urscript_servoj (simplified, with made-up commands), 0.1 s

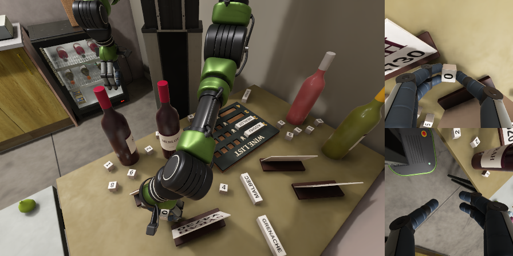R joints -2 -61 144 0 -104 2, 111 -222 1015, 32 -1 -95, 95 0 32, 37, tips 0 -28 146, 12 26 146, -12 26 146. L joints -17 21 56 41 -74 88, 541 4 866, 0 0 -100, -16 -99 0, 20, tips 0 18 145, 12 -18 146, -12 -18 147. Torso joints 800. Base. Camera 719 86 1389, -70 -1 -72, 0 100 -1
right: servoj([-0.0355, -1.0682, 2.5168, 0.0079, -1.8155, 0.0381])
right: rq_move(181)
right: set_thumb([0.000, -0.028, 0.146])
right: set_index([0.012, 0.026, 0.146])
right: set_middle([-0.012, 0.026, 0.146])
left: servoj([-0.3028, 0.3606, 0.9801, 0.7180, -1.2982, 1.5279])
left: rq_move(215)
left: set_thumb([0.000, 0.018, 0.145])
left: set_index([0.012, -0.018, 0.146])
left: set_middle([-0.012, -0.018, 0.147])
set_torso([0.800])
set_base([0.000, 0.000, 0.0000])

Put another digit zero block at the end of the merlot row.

right: servoj([-0.0366, -1.0688, 2.5169, 0.0082, -1.8148, 0.0393])
right: rq_move(179)
right: set_index([0.012, 0.027, 0.147])
right: set_middle([-0.012, 0.027, 0.147])
left: servoj([-0.2143, 0.2323, 1.2756, 0.6928, -1.5783, 1.4567])
left: rq_move(246)
left: set_thumb([0.000, 0.010, 0.142])
left: set_index([0.012, -0.011, 0.144])
left: set_middle([-0.012, -0.010, 0.144])
